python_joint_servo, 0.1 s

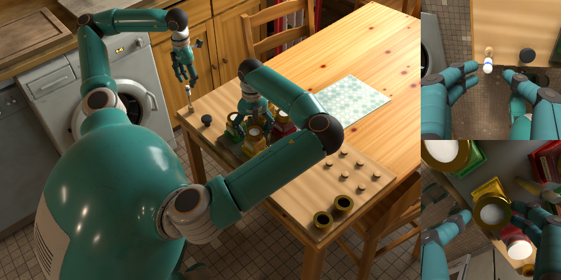R joints 132 46 -81 104 104 -87 115, 456 -6 861, 0 0 -100, 87 -49 0, 55, tips 0 -37 145, 12 36 146, -12 35 146. L joints 132 99 -83 122 -69 94 -38, 422 304 909, -1 1 -100, 0 -100 -1, 34, tips 0 26 145, 12 -25 147, -12 -25 147. Torso joints 319. Base. Camera -91 -668 1747, 35 60 -73, 79 -60 -11
right.servo_j([2.302, 0.811, -1.420, 1.815, 1.824, -1.513, 2.008])
right.gripper.move(0.055)
right.move_thumb(0.000, -0.037, 0.145)
right.move_index(0.012, 0.036, 0.146)
right.move_middle(-0.012, 0.035, 0.146)
left.servo_j([2.305, 1.732, -1.454, 2.131, -1.209, 1.633, -0.666])
left.gripper.move(0.034)
left.move_thumb(0.000, 0.026, 0.145)
left.move_index(0.012, -0.025, 0.147)
left.move_middle(-0.012, -0.025, 0.147)
torso.move(0.319)
base.move(0.000, 0.000, 0.000)

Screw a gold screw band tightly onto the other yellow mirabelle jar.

right.servo_j([2.279, 0.814, -1.387, 1.818, 1.810, -1.536, 1.513])
right.move_thumb(0.000, -0.036, 0.145)
left.servo_j([2.308, 1.732, -1.452, 2.130, -1.207, 1.636, -0.665])
torso.move(0.318)
